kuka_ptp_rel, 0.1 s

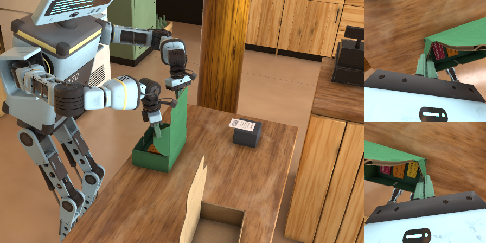R joints 116 35 -103 95 91 -73 30, 539 -153 198, 15 9 -98, 50 -86 0, 2. L joints 98 31 -77 94 76 -90 32, 537 123 198, 15 -8 -99, -49 -87 0, 2. Torso joints 471. Base. Camera 1059 -1475 1148, -26 81 -53, 95 32 4

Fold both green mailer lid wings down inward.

R: PTP_REL {A1 1.08, A2 -0.06, A3 -1.36, A4 2.06, A5 -1.50, A6 1.08, A7 6.24}
R: GRIP(0.0)
L: PTP_REL {A1 -0.14, A2 -0.05, A3 -0.18, A4 1.79, A5 -1.64, A6 -0.12, A7 5.21}
L: GRIP(0.0)
